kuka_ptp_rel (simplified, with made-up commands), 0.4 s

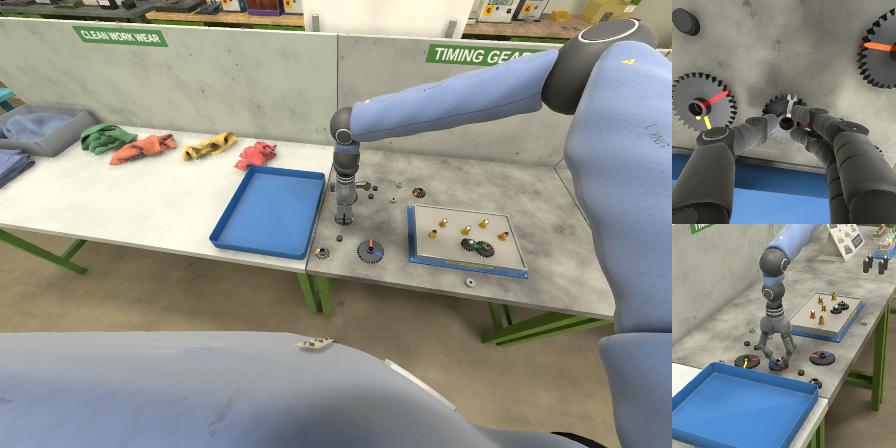R joints 97 1 -113 99 -66 3 -10, 636 187 34, 0 0 -100, -95 -31 0, 15, tips 0 -19 175, 15 18 177, -15 19 177. Torso joints 710. Base. Camera 126 25 706, 54 21 -81, 35 -93 0

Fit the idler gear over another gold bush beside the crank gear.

PTP_REL {A1 1.83, A2 9.51, A3 0.33, A4 6.46, A5 -1.12, A6 -0.71, A7 12.04}
GRIP(0.2)
